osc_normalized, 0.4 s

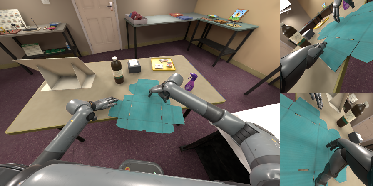R 567 -80 765, 5 -18 -98, 49 86 -13, 96, tips 17 -16 120, 29 109 122, 6 109 123, -18 110 119. L 438 261 738, 5 -8 -100, -92 39 -7, 26, tips 59 -103 74, 33 -143 96, 6 -148 106, -22 -143 99. Base. Head 6 49. Camera 128 8 1308, 66 6 -75, 10 -100 0

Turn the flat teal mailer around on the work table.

[0.344, -0.189, -0.007, 0.006, 0.013, -0.423, -1.00, 0.000, 0.000, 0.000, 0.000, 0.000, 0.000, 0.000, 0.009, -0.007, 0.000, 0.000, 0.000, 0.247, 0.090, -0.067, -0.123, -0.209, -0.244, 0.41, 0.000, 0.000, 0.000, 0.000, 0.000, 0.000, 0.000, -0.008, -0.006, 0.001, 0.009, 0.010, 0.000, 0.000, 0.000, 0.000, 0.000]
